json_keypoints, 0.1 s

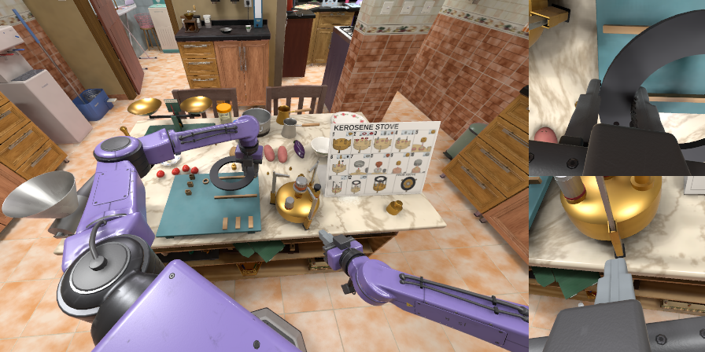R 441 11 103, 53 63 -57, 77 -64 0, 0. L 530 350 134, 0 -1 -100, -43 90 -1, 34. Base. Head 31 49. Camera 118 40 701, 56 34 -75, 51 -86 0
{"right": {"points": [378.2, -64.2, 172.3, 433.6, 17.6, 103.5, 448.9, 4.8, 103.4]}, "left": {"points": [529.4, 350.7, 254.3, 518.1, 374.2, 134.1, 541.2, 325.8, 134.5]}, "base": [0.0, 0.0, 0.000], "head": [0.541, 0.855]}

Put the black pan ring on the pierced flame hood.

{"right": {"points": [377.8, -64.4, 172.4, 433.3, 17.4, 103.6, 448.6, 4.5, 103.6]}, "left": {"points": [531.4, 343.8, 313.1, 522.2, 363.0, 193.1, 540.2, 324.8, 193.1]}, "head": [0.539, 0.855]}
